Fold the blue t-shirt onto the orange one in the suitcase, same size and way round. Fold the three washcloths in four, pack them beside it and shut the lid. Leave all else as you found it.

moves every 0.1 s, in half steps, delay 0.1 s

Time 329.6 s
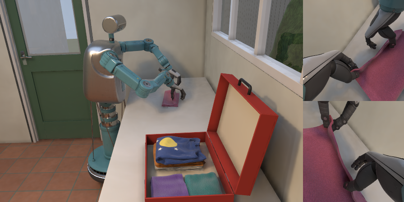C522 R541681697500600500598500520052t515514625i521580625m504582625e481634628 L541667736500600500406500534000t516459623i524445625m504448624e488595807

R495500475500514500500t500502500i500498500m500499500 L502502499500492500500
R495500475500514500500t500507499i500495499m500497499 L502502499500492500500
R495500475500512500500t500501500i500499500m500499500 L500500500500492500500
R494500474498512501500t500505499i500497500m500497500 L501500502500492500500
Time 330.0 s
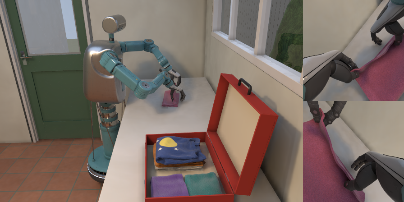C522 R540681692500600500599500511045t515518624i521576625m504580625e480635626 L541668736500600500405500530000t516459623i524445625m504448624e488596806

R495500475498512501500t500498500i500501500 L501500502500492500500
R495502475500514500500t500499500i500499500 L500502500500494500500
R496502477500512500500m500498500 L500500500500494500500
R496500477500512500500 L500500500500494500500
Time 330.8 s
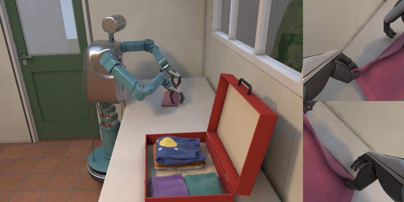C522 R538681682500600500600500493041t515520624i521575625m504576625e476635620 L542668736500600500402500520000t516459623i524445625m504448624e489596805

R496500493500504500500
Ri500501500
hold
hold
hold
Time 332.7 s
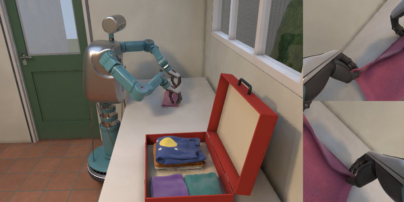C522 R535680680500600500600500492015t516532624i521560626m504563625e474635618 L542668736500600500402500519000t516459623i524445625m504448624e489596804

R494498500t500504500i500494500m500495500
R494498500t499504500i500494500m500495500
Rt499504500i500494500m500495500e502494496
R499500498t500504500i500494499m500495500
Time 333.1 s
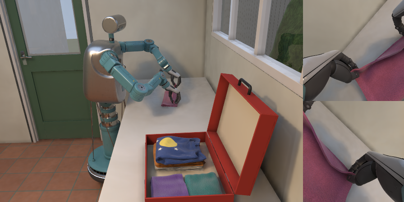C522 R534680680500600500600500492004t515536624i521554626m504557625e474635617 L542668736500600500402500519000t516459623i524445625m504448624e489596804

Rt500505500i500493499m500495500
Rt500506500m500495500
Rt500507499m500494499
Rt500503499i499497499m500494499
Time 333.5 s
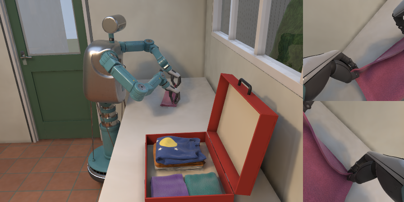C522 R534680680500600500600500492000t515536626i522550626m504552626e474634617 L542668736500600500402500519000t516459623i524445625m504448624e489596804

Rt501512496i499493497m500497498
Rt502521493i498488495m501495497
Rt503529488i498483492m501493495
Rt503530488m501492496
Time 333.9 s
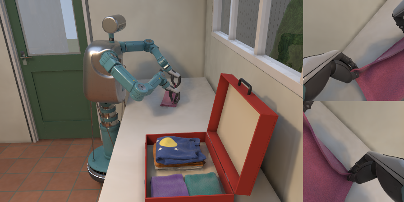C522 R534680680500600500600500492000t515536626i521549625m504551626e474634617 L542668736500600500402500519000t516459623i524445625m504448624e489596804

Ri498483492
hold
hold
hold
R499490498500504500500 L498496504500502500500
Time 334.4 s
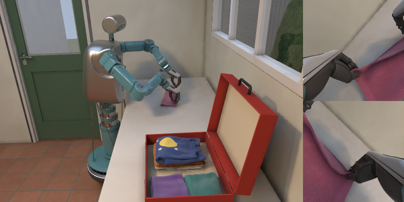C522 R534680680500600500600500492000t516538625i523550626m505551626e474634617 L542668736500600500402500519000t516459623i524445625m504448624e489596804

R497478500500506500500 L495494507500504500500
R497472500500508500500 L491492508500506500500
R496470501500508500500 L490492506500506500500
R494470500500510500500 L488490508500506500500
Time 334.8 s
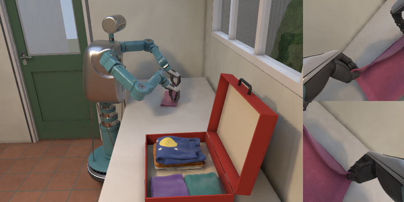C522 R534676680500600500599500488000t516538625i523550626m505551626e475634617 L541667737500600500402500522000t516459623i524445625m504448624e488595806

R492470499500510500500 L485490507501506502500
R490470501498510501500 L482488507
R488470502498510501500 L480488504500502500500
R483472501500508500500 L477488504
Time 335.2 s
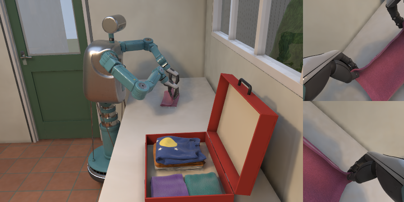C522 R532669680500600500598500480000t516538625i523550626m505551626e477633619 L537664739500600501403500525000t516459623i524445625m504448624e486593810

R477474501 L474490504
R470476502 L471490503
R467478504 L471492503
R465484506e503494497 L474494504e495490510
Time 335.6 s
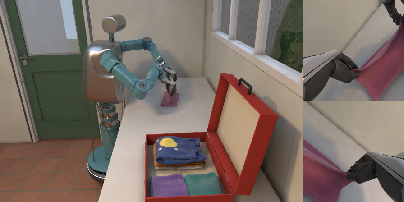C522 R526663680500600500597500477000t516538625i523550626m505551626e477632619 L531662739500600500403500526000t516459623i524445625m504448624e485592813

R465490506 L474496504
R467494504 L474498504
R468496506 L474498504
R471496506 L479498503
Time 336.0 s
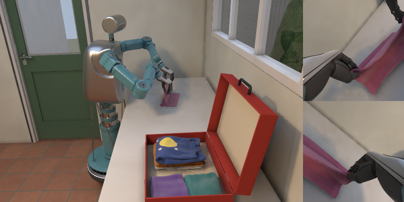C522 R520661681500600500597500477000t516538625i523550626m505551626e477632618 L527661740500600500403500526000t516459623i524445625m504448624e484591814

R473498505 L480498501
R474500504 L481500503
R479500503 L484500503
R487500500 L491500502
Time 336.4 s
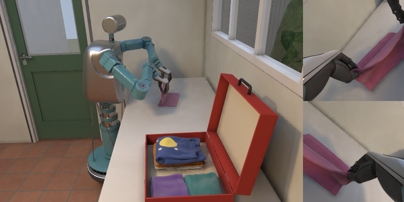C522 R514661682500600500597500478000t516538625i523550626m505551626e476633619 L522661740500600500403500526000t516459623i524445625m504448624e483591816

L497500500
hold
R500500500
hold
R503498500500498503500 L503500500500498503500
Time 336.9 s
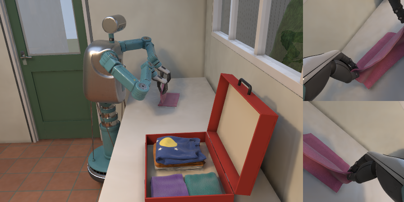C522 R513661683500600500597500477000t516538625i523550626m505551626e476634619 L521661741500600500403500526000t516459623i524445625m504448624e483592816

R507498499502498509500 L507498499502496509500
R510496497503498513500 L513496500502494514500
R513496494503498516500e509482495 L514496498503494516500
R515494495503496519500e513470491 L516494500503492519500
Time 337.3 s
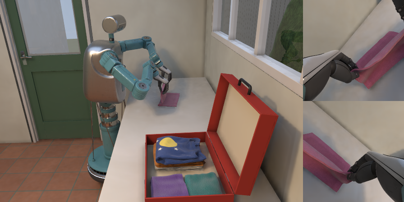C522 R514660682492600502597508479000t516538625i523550626m505551626e477632618 L523660741492600502403491522000t516459623i524445625m504448624e484590814

R516494497504496520500e517464489 L518494500504490520500
R517494496504498520500e517464489 L518494500504492520500
R516496494504498520500e513470491 L517496499503492519500
R515496495504498517500 L514494498503492516500
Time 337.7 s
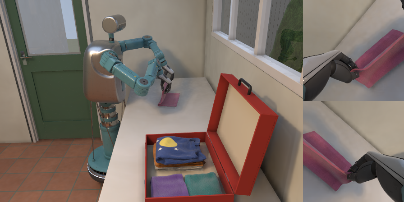C522 R517659681479598504596521481000t516538625i523550625m505551626e480626617 L526659741479598503404478516000t516459623i524445625m504448624e486588810

R512496495503498516500 L513496500505492515500
R509496498502498509500 L510498499503496510500
R504498499501498504500 L506500500
hold
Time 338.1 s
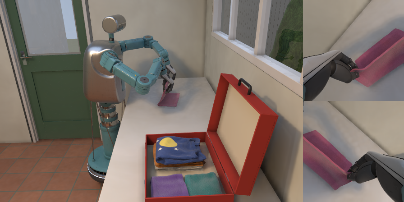C522 R518658681470595505594531484000t516538625i523550625m505551626e481623617 L528659740470595504406469512000t516459623i524446625m504448624e488588806

hold
hold
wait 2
R506504498500500503500 L507504499500500503500
R513510497501500504500 L514506498500500506500
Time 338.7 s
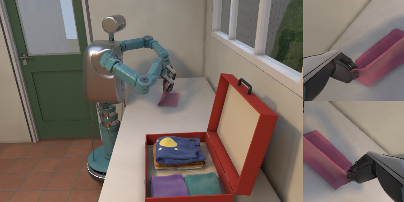C522 R519659681469595505593532484000t516538625i523550625m505551626e482623617 L528659740469595504406469512000t516459623i524446625m504448624e488588806

R519512497501500504500 L520510496500500506500
R520512496500500506500 L520512496501502504500
R520514496501500507500 L522514495502502506500e509504477
R521516497502500509500 L523516496501502507500
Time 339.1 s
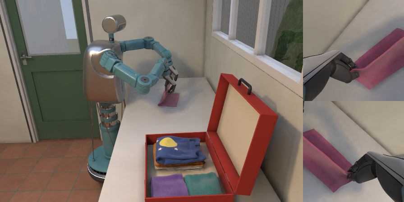C522 R523661680465593506592536484000t516538625i523550625m505551626e482624618 L532661739465594505407465512000t516459623i524446625m504448624e490590802

R523518496501500507500 L526516496501502507500
R523520496501500507500 L524520498501500507500
R523522496501500507500 L523522496501500507500
R523524496501500507500 L523522496501500507500
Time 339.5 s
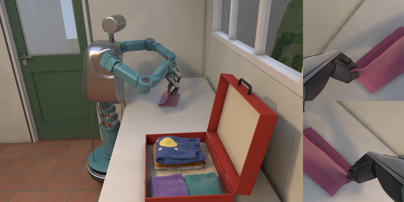C522 R527665679460591507590541484000t516538625i523550625m505551626e483624620 L537665739460592505409460512000t516459623i524446625m504448624e491592798

R520524496502500506500 L523524496501500507500
R517524496502500506500 L520526496501500507500
R515524495501500507500 L516526497501500507500
R514524498501500507500 L514524498502500506500
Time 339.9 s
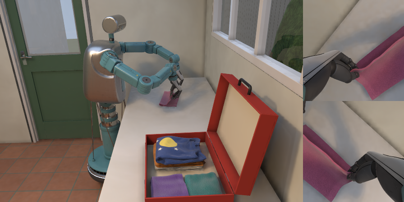C522 R531670679454589508587546485000t516538625i523550625m505551626e484626623 L541670738454589506412454512000t516459623i524446625m504448624e493598790

R513522500501500504500 L513524500501500504500
R509522498501500504500 L510522499501500504500
R507520499 L507520499
R507516499500500503500 L506518498500500503500
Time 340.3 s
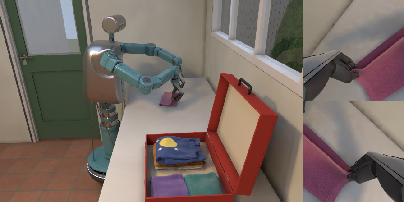C522 R533675678451587508586549485000t516538625i523550625m505551626e485627625 L543675738451587507414451512000t516459623i524446625m504448624e493602785

R504510499 L504512499
hold
hold
hold
R503498497500500494500t502525490i496485493m500493496 L504498502500500494500t501482492i496513494m500505497
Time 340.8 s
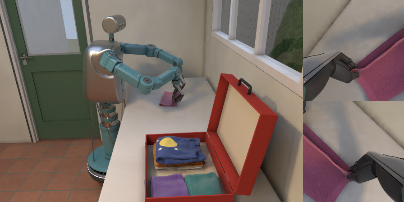C522 R534676678451587508585550485000t516538625i523549625m505551626e485627626 L544676737451587507414450512000t516459623i524446625m504448624e493603783

R506496498498500488500t501517494i497492496m500496497 L507496499498500488500t500491496i497507497m500501499
R507494499498500486500t499502498i498504499m499505499 L509496498498500486500t500506501i498495500m500492501
R506496500498500486500t499502499i498503500m499502500 L508496501498500486500t500506501i500497500m500494501
R507498499498500486500t499496499i498507499m500507500 L508496501498500486500t500512501i500492500m500489501e499486517
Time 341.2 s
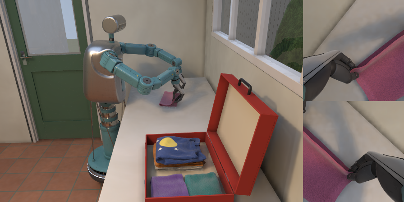C522 R535675678458590507589543485000t515539624i522553626m504553625e484627624 L545676737458590506410457512002t515461623i521443625m504444625e493602787

R507496499497500487500t500497500m500505501 L507496499498500486500t500506501i500496501m500496501
R507496499497500487500t500491500i498511499m500510501 L506496498498500486500t500508500i500493500m500493500
R507498499498500486500t500497500i500504500m500503500 L506498498498500486500t500502500i500498500m500498500
R507498499498500486500t500493500i501506501m500506500 L507496499497500487500t500507500i500493500m500493500
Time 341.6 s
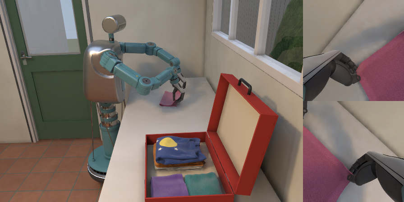C522 R537675678466594506592535484010t515535624i520560625m504560625e483627623 L547675737466594505407466513017t515469624i521437626m504437626e493600789

R507494499498498486500t500497500i501501501m500502500 L507494499497502487500t500502500i500498500m500498500
R507484499497494487500t500492500i500507500m500508500 L504486499498506488500t500506500i500494500m500494500
R504476499498486488500t500498500i500501500m500502500e499484483 L503476497498510488500t500502500i500499500m500499500
R502468499500480487500t500493500i500506500m500506500 L503468500497516487500t500507500i500493500m500493500
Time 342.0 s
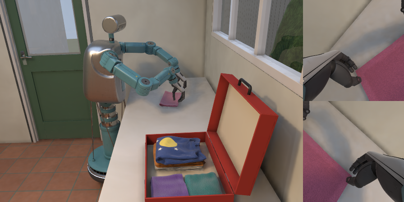C522 R539674678475597504596525485022t515529624i521565625m504565625e482627621 L549674737475597504404475515027t515474624i521432625m504432625e492599792

R500466500500478487500t500498500i500502500m500502500 L502466499497518487500t500502500i500498500m500498500
R500468500500474487500t500493500i500507500m500507500 L500470500497520487500t500505500i500495500m500495500
R498472501501472489500t501494500i500506500m500506500 L500472500495524488500
R493476501502468490500 L497474500495528491500e491486529
